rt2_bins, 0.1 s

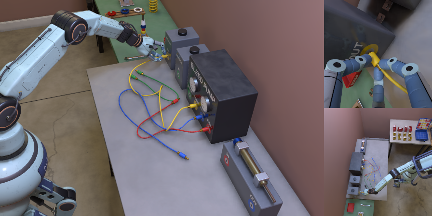R 606 497 911, 72 12 -68, -67 -10 -73, 11, tips 0 -21 147, 6 7 145, -8 6 145. Base. Camera 363 -894 1931, 13 70 -70, 99 -17 1

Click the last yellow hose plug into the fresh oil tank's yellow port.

0 129 128 128 128 128 128 219 128 128 128 129 127 127 130 127 126 128 128 128
